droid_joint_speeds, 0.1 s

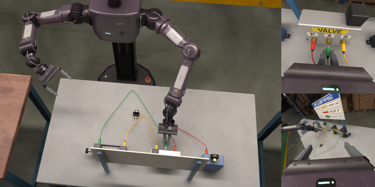R joints 3 75 13 113 -52 31 -92, 508 -247 324, 45 81 -39, 73 -58 -36, 110. L joints 89 52 -117 75 -24 -10 -67, 700 359 65, 66 -1 -75, -2 -100 1, 13. Torso joints 784. Base. Camera 1311 287 1954, -44 -5 -90, -10 99 -1

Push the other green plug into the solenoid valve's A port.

[0.00, 0.00, -0.01, 0.00, 0.00, 0.00, 0.00, 0.00, -0.04, -0.14, 0.03, -0.23, -0.01, 0.10, 0.00, 1.00, 0.000, 0.000, 0.000, 0.00]
